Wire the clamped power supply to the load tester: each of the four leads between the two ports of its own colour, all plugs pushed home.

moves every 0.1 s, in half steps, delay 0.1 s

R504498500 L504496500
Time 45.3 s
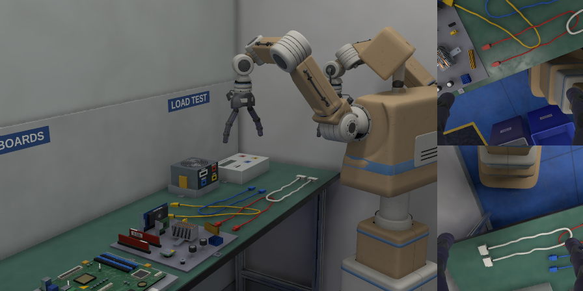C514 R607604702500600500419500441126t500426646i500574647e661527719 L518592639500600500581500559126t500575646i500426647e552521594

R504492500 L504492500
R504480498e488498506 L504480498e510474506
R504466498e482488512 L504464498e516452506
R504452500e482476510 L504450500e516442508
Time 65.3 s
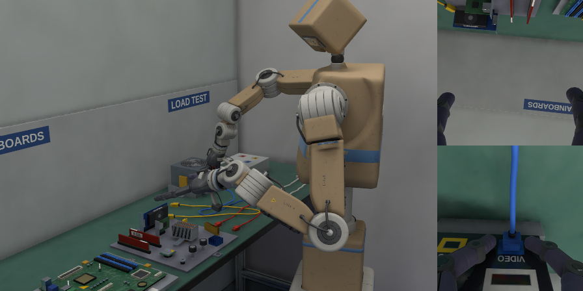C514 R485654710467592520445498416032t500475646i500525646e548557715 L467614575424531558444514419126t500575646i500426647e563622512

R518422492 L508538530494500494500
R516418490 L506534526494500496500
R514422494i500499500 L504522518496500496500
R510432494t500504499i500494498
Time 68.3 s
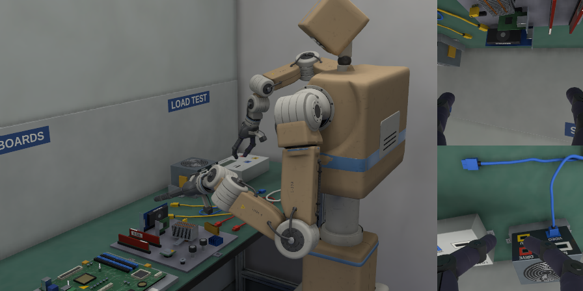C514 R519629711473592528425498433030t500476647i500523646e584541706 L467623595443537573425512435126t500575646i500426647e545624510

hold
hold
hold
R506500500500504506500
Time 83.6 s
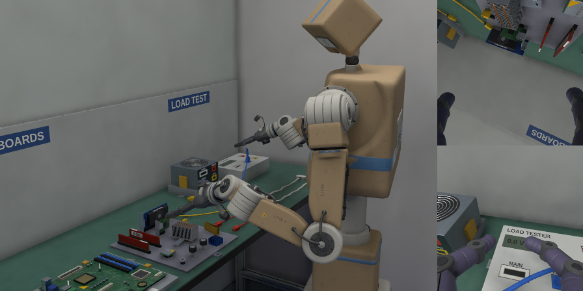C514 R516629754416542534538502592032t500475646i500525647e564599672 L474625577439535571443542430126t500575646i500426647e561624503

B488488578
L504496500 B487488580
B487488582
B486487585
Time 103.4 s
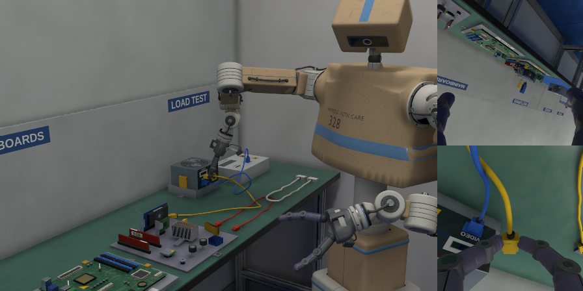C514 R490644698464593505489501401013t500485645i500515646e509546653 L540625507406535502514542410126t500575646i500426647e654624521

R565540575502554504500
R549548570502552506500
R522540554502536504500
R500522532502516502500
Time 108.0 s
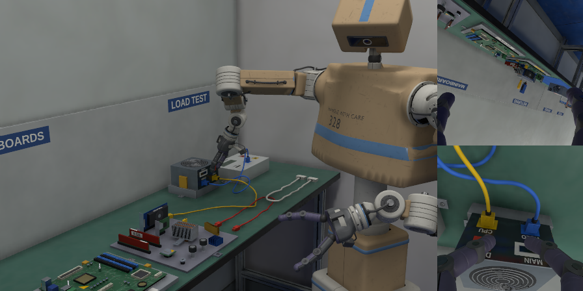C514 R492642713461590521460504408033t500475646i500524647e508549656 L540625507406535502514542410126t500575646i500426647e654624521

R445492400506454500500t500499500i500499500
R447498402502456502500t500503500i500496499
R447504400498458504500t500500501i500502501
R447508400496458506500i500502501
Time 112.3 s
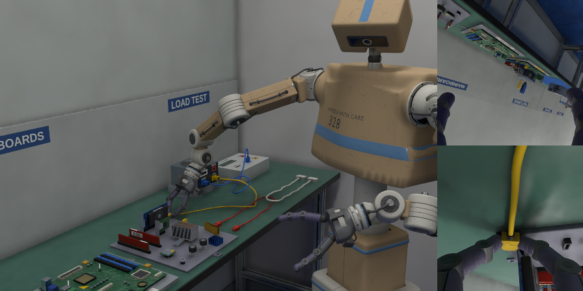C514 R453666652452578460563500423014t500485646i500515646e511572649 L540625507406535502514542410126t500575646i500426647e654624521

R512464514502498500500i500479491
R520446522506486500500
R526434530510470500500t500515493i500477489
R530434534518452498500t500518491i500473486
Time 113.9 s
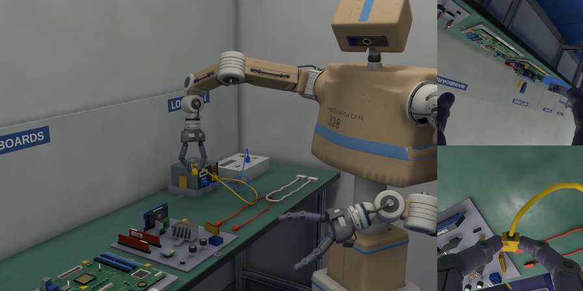C514 R475628667501599484586507550013t500485645i500515646e512535648 L540625507406535502514542410126t500575646i500426647e654624521

R514482494514472500500t500526486i500461475e514494462
R508490496506486500500t500523489i500464479e506502482
Rt500517492i500472485
Rt500512495i500479490
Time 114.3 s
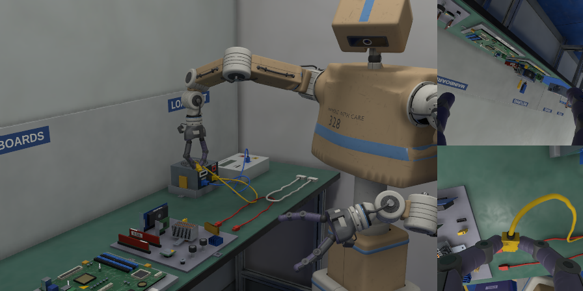C514 R477625666504600496572500570014t500485645i500515646e515533640 L540625506406535502514542410126t500575646i500426647e654624521

hold
hold
hold
hold
R504498498
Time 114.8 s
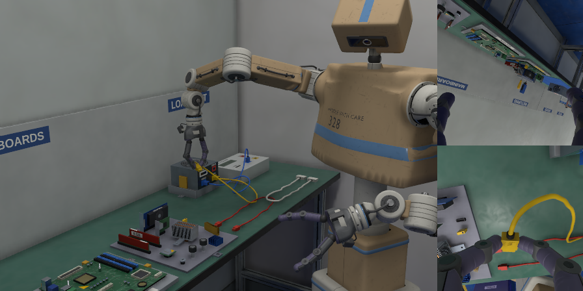C514 R477625666504600496572500570015t500484645i500515646e515533640 L540625507406535502514542410126t500575646i500426647e654624521

hold
R502498500
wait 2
B500500497
B500500487
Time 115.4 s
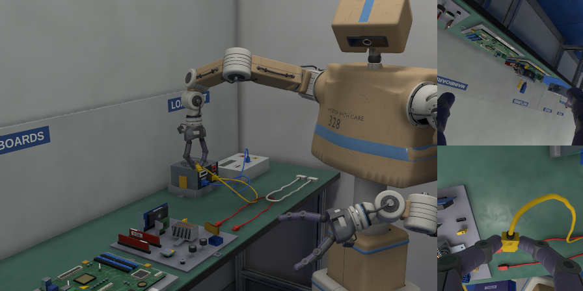C514 R477625666504600496572500570015t500484645i500515646e515533640 L540625507406535502514542410126t500575646i500426647e654624521

B500500472
B499500458
B499500445
B499500436
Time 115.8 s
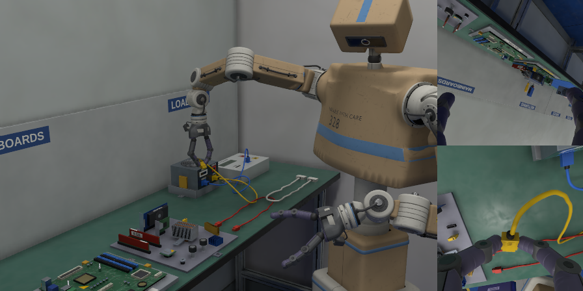C514 R483625676503600495577500564015t500484645i500515646e518533647 L533625512407535509507542409126t500575646i500426647e648624518

B499501429
B499501425
B499500427
B499500430
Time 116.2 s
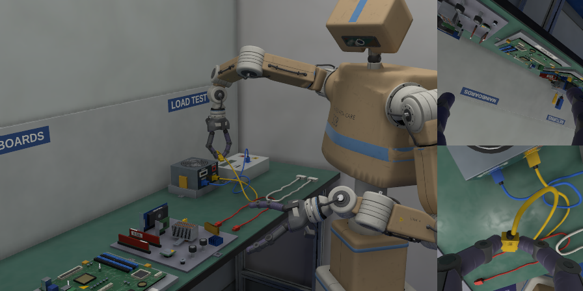C514 R501625702502600495588500547015t500484645i500515646e529533666 L517625531411535528488542410126t500575646i500426647e630624514

B499500436
B500500445
B500500458
B500500473
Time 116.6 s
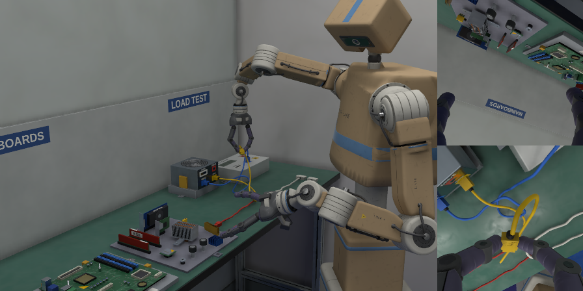C514 R522625722501600494595501530015t500484645i500515646e543533681 L506625551418535544472542414126t500575646i500426647e614624513

B499500488
hold
hold
hold
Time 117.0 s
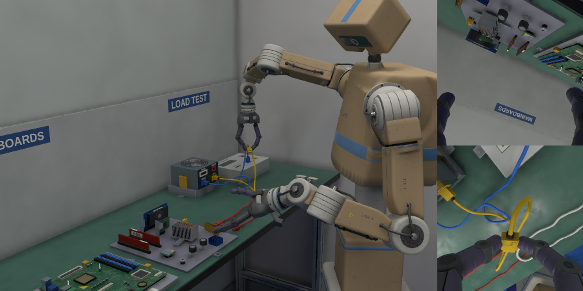C514 R528625726501600494597500525015t500484645i500515646e547533685 L504625557420535548467542415126t500575646i500426647e609624513

hold
hold
hold
R506494508504494504500
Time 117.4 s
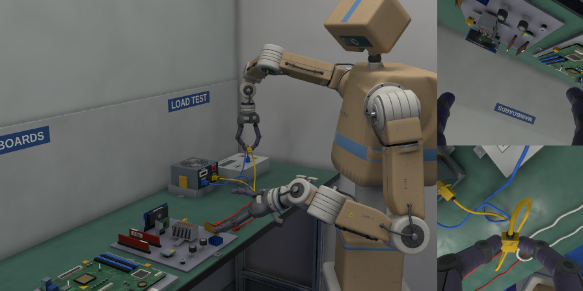C514 R528625726501600494597500525015t500484645i500515646e547533685 L504625557420535548467542415126t500575646i500426647e609624513

R508492520510488508500
R514492542520478518500
R521492566528470524500
R525494590534464528500
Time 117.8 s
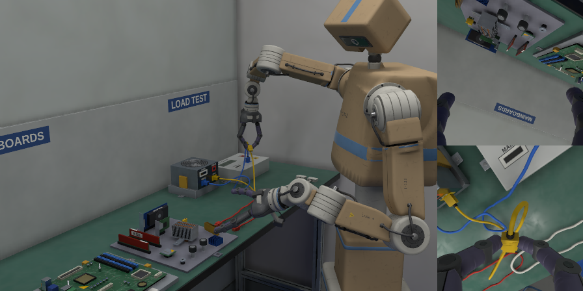C514 R529624733492600504593506537015t500484645i500515646e547533682 L504625557420535548467542415126t500575646i500426647e609624513

R527500604536464528500
R529504612536468528500t500515494i500477489
R529508614536470528500t500518492i500473486
R527514612536470528500t500521490i500469482e521530590
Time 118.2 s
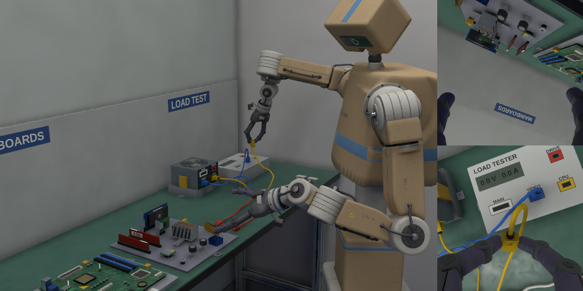C514 R534624755470592524579511560014t500484645i500515646e547538689 L504625557420535548467542415126t500575646i500426647e609624513

R525518606538472530500t500524488i500465479e529540594
R525524598540476530500t500526486i500462476e533552592
R523528588540478530500t500529484i500459472
R519540576538478530500
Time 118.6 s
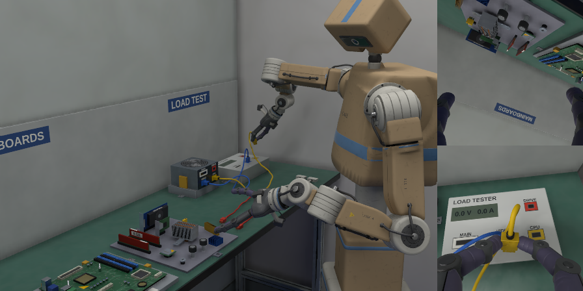C514 R538629778447575539564506577014t500484645i500515646e552546708 L504625557420535548467542415126t500575646i500426647e609624513

R517552564532482526500
R510548540520490518500
R504536516510496510500
R500518500
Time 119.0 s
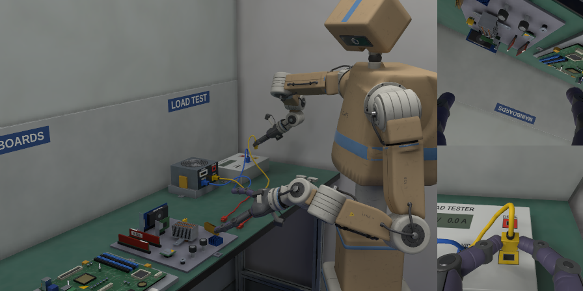C514 R541639790432558545555499584013t500485645i500515646e562561722 L504625557420535548467542415126t500575646i500426647e609624513

Rt500523489i500465479
Rt500517493i500472486
Rt500512496i500480491
R502498498t500513495
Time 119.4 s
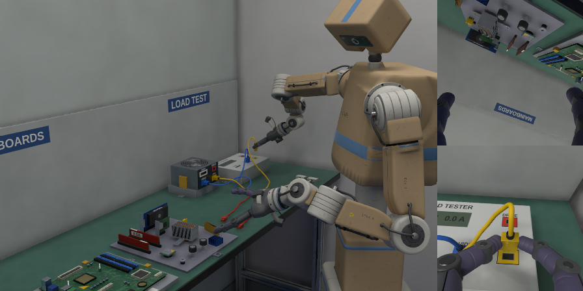C514 R540640790432557546555499584014t500484645i500515646e563564723 L504625557420535548467542415126t500575646i500426647e609624513

R502500496500500502500
R502506496502500506500
R504516496506502510500
R504526496508502512500
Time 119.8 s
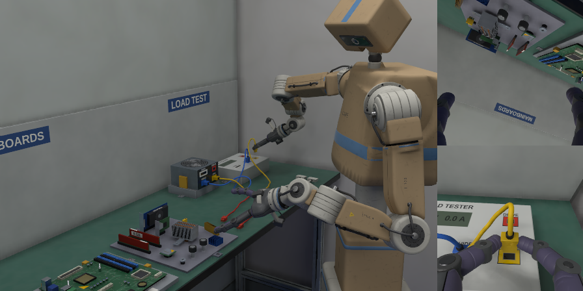C514 R540642790430555546555500584015t500483646i500515646e564565723 L504625557420535548467542415126t500575646i500426647e609624513

R504526496506502510500
R504520498504500504500
R502512498502500502500
R502510498
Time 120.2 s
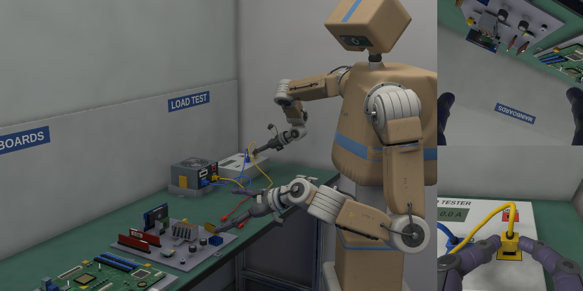C514 R541647790428549549555499583015t500483646i500515646e566569724 L504625557420535548467542415126t500575646i500426647e609624513

R502508498
R502506498
R502504498
R502504498e496508494
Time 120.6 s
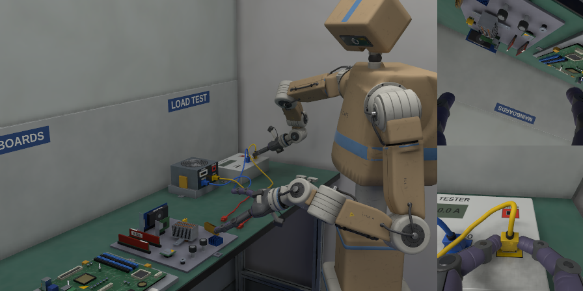C514 R541649790427548549556500583015t500483646i500515646e567571725 L504625557420535548467542415126t500575646i500426647e609624513

Rt500517493i500475488
Rt500520491i500471485
Rt500523489i500467482
Rt500525487i500464478
Rt500529484i500459473
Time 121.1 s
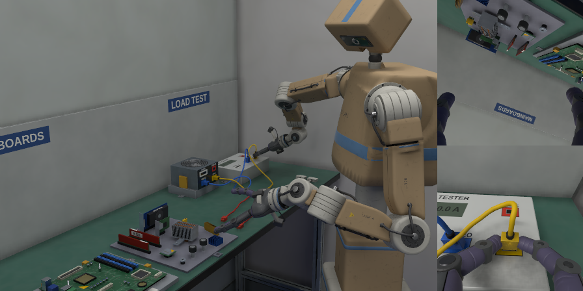C514 R541650790428549549556499583014t500484645i500515646e567572724 L504625557420535548467542415126t500575646i500426647e609624513

R500504498
R500508498
R500512500
R500516500
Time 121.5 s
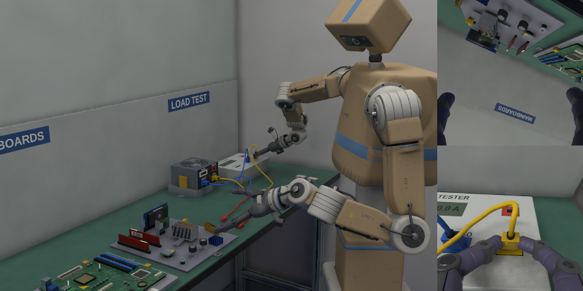C514 R541651790427548549556499583013t500485645i500515646e567572724 L504625557420535548467542415126t500575646i500426647e609624513

R500518500e500516494
R500518500e498516492
hold
hold
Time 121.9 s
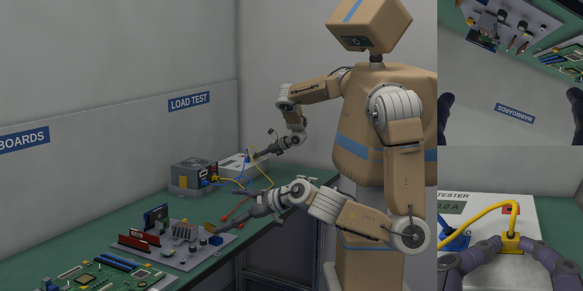C514 R541652790427547549556499583013t500485645i500515646e567574723 L504625556420535548467542415126t500575646i500426647e609624513

hold
R502508498t500515493i500477489
R502500498t500501500i500499500
R500500498t500498500i500502500
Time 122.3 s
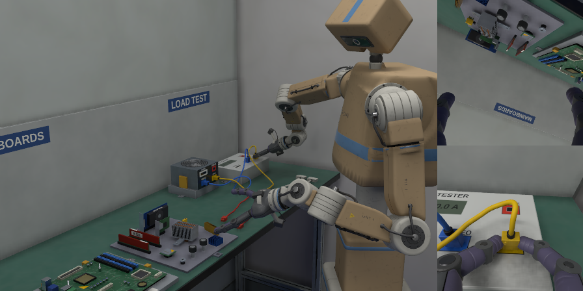C514 R541652790427548549556499583014t500485645i500516646e567574723 L504625556420535548467542415126t500575646i500426647e609624513

Rt500496500i500503500
R502500498t500493500i500506500
Rt500492501i500507500
Rt500496501i500505500
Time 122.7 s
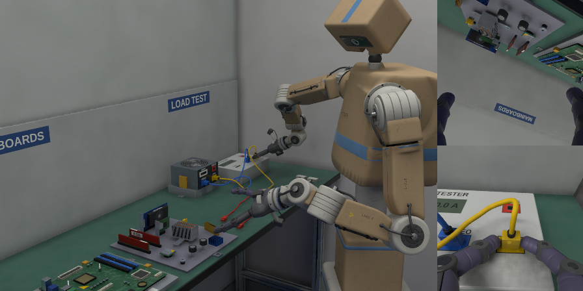C514 R540652790428549549556500583025t500479645i500521646e566574723 L504625557420535548467542415126t500575646i500426647e609624513

hold
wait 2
R502494498t500499500
hold
hold
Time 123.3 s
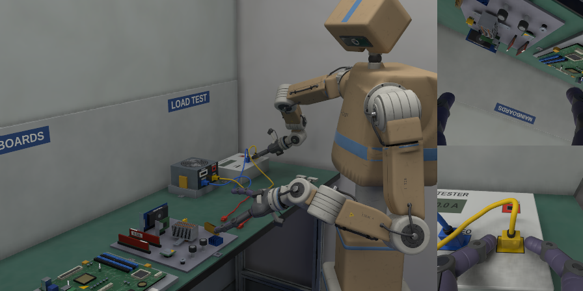C514 R541652790428549549556500583031t500476646i500524646e566574723 L504625557420535548467542415126t500575646i500426647e609624513

hold
R508486492
R518474486
R534454476
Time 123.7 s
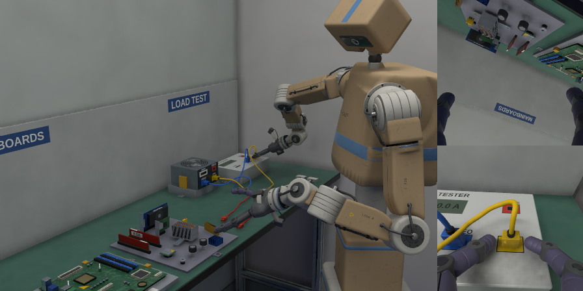C514 R542651789428549549556500583032t500475646i500524646e566574722 L504625557420535548467542415126t500575646i500426647e609624513

R546440470
R544438472
R538446478
R534450478502500500500t500506498i500492498e512588442
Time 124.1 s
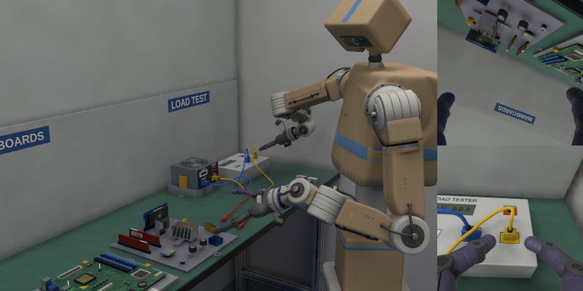C514 R551638783428549549556499583032t500475646i500524646e562584712 L504625557420535548467542415126t500575646i500426647e609624513

R530450476502502498500t500502500i500497500e519594432
R522442470502504496500t500507498i500489497e521584428
R512438468504508492500t500498501i500502501e519566428
R488442470506512488500t500505499i500492498e497532428
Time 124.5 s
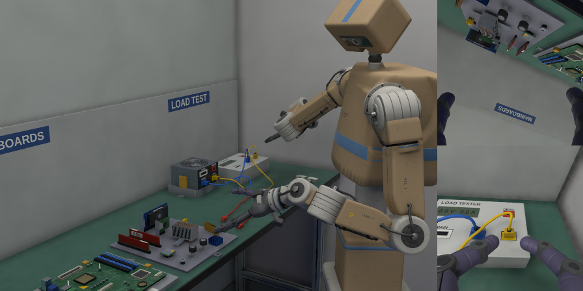C514 R555629779431551551558497581020t500480645i500517645e565599701 L504625557420535548467542415126t500575646i500426647e609624513

R470450478506516486500t500497501i500505502e483510432
R470464486506514488500t500498501e484500448
R482478492504508492500e488496468
R496488496e492496486
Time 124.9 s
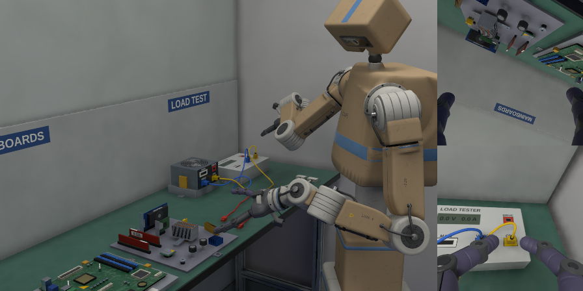C514 R549621775442556559565488575025t500479646i500520646e565604688 L503625557420535548467542415126t500575646i500426647e609624513

R502494498502502500500e492492494
Re492494498
hold
hold
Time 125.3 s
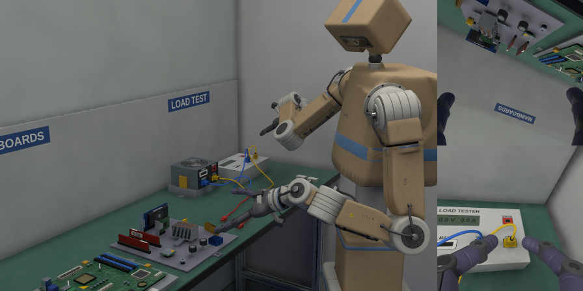C514 R549620775443556560565487575027t500478646i500522647e564603686 L504625557420535548467542415126t500575646i500426647e609624513

hold
R504496500
B500500504
B500500518
B501500536
B502500551
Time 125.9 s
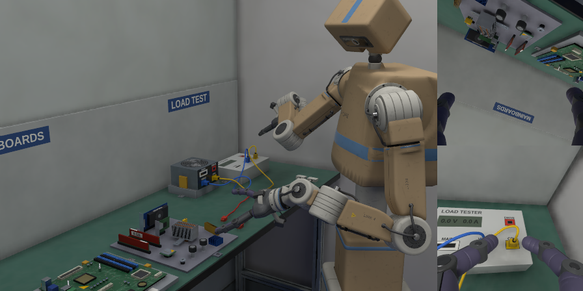C514 R545620774441556559564487576027t500478646i500522647e562603685 L505625554419535546469542415126t500575646i500426647e611624513

B502500559
B502500561
B501499555
B501499541
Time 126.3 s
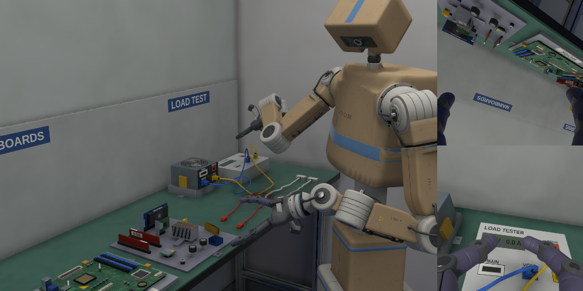C514 R518620759432556548550487585027t500478646i500522647e549603675 L513625537412535533484542411126t500575646i500426647e625624513

B501500522
hold
hold
hold
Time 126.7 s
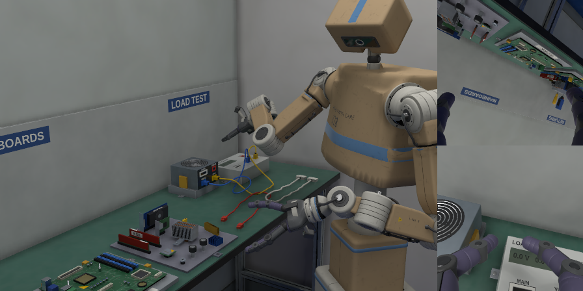C514 R505620751429556543544487589027t500478646i500522647e543603670 L519625529410535526491542410126t500575646i500426647e632624514

hold
R504500494494506500500
R504504488488514500500
R506510482482524500500
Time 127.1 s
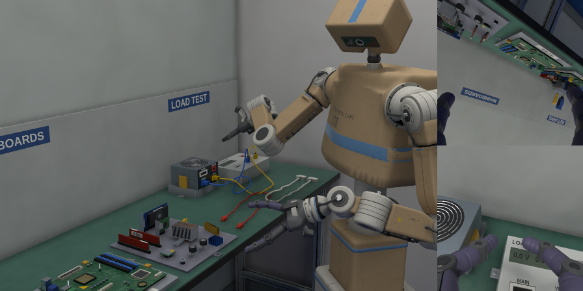C514 R506621751430557544547489588027t500478646i500522647e546606670 L518625529410535526490542410126t500575646i500426647e632624514

R508510480478532500500e488488482
R508514474474534500500e450442460
R506518464466542498500e433412441
R506522454458550496500e437402435
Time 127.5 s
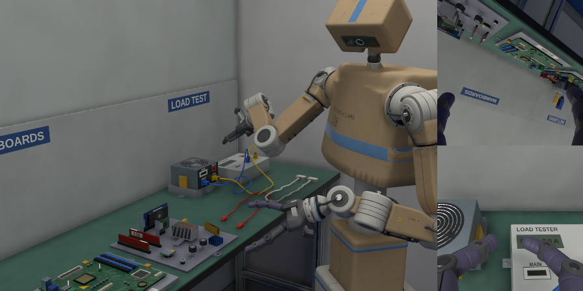C514 R507624747439563548563501578027t500478646i500522647e542602666 L518625529410535526490542410126t500575646i500426647e632624514

R508520450456556496500e451400440
R510520446454558496500e462396450
R510522442452556496500e468394462
R509524434452556496500e476394474
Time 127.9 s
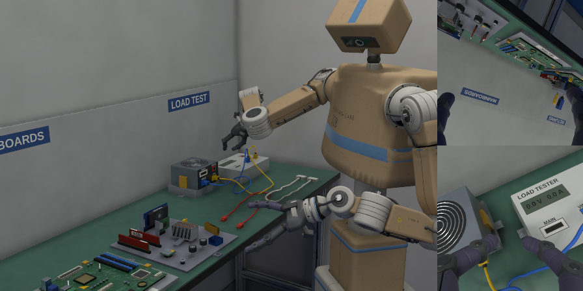C514 R509629737458578546587520545027t500478646i500522647e531582654 L518625529410535526490542410126t500575646i500426647e632624514

R507526422450554494500e482400482
R507526412448550494500e486406494
R507528400448544496500e492412506
R507528394450538496500e496418510
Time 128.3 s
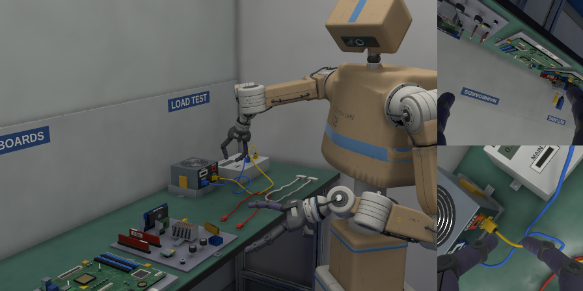C514 R510636720475593527596526500027t500478646i500522647e527561650 L518625529410535526490542410126t500575646i500426647e632624514

R505526388450532496500e498434512
R503526388452524496500e498454518
R499522388454518498500e498472516
R497522388454512500500
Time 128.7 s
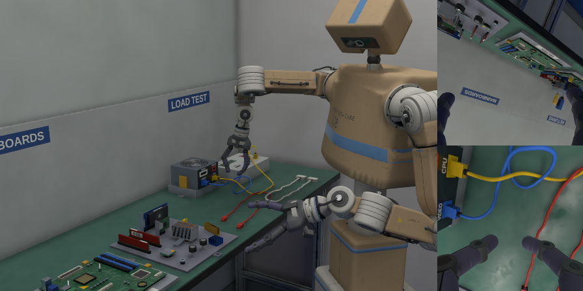C514 R511642696480598498593518468027t500478646i500522647e527547652 L518625529410535526490542410126t500575646i500426647e632625514

R495524390456508502500e494500524
R487526388454506502500e492502534
R481528394456504504500
R479532404460502504500
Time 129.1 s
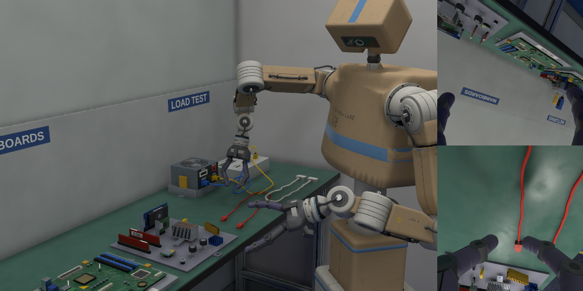C514 R508648668478591465590505457027t500478646i500522647e525547658 L519625529410535526490542410126t500575646i500426647e632625514

R481530430474502504500
R488526462488500502500
R496516482
hold
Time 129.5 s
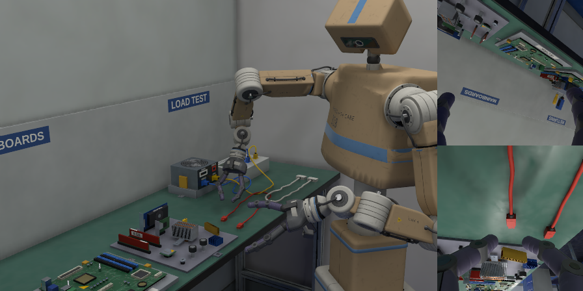C514 R505654655476584451590500456027t500478646i500522647e525552659 L518625529410535526490542410126t500575646i500426647e632625514

hold
hold
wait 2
R500500504
hold
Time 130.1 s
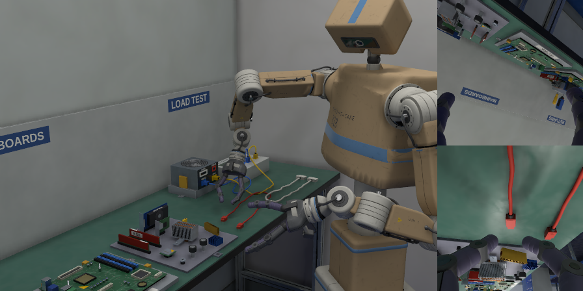C514 R504655655476584451590500456027t500478646i500522647e525553659 L518625529410535526490542410126t500575646i500426647e632625514

hold
hold
R498516490500496500500
R494536480502492500500
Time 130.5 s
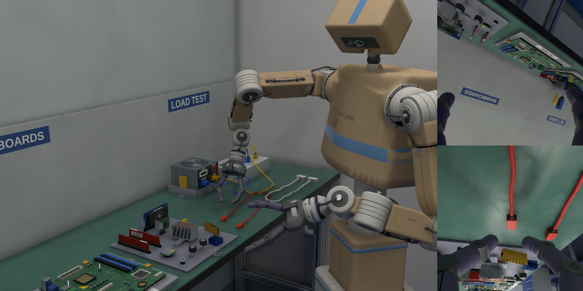C514 R504655655476584451590500456027t500478646i500522647e525554660 L518625529410535526490542410126t500575646i500426647e632625514

R492540478
R494536480500496500500e508544480
R498530486e508540482
R500522492500498502500t500505500i500495500e506528488
